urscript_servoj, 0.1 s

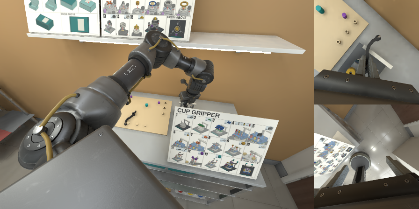R joints 134 30 -119 93 -84 36 145, 528 -289 376, 0 0 -100, 0 -100 0, 110. L joints 102 21 -124 80 -72 -1 28, 630 305 119, 17 29 -94, 86 -51 0, 9. Torso joints 819. Base. Head 44 44. Camera 110 56 638, 52 49 -70, 69 -73 0
servoj([2.3342, 0.5319, -2.0834, 1.6296, -1.4675, 0.6340, 2.5310]) # right
rq_move(0) # right
servoj([1.7846, 0.3649, -2.1673, 1.4010, -1.2540, -0.0160, 0.4833]) # left
rq_move(235) # left
set_torso([0.819])
set_base([0.000, 0.000, 0.0000])
set_head([0.7594, 0.7691])

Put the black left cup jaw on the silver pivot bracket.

servoj([1.7755, 0.3638, -2.1688, 1.3970, -1.2477, -0.0230, 0.4831]) # left
rq_move(254) # left
set_base([0.000, 0.000, -0.0002])
